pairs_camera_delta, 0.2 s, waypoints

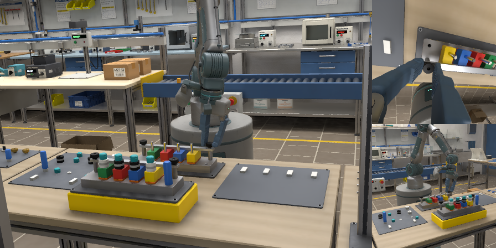R 65 57 1407, -8 94 33, -89 -22 40, 24. Base. Camera 496, -6 -97 -25

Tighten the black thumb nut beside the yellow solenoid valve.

position x=+0 y=+0 z=+2 rotation rx=+0.2 ry=+7.3 rz=+1.6 grip=-11 | base forward=+0 left=+0 turn_left=+0.0
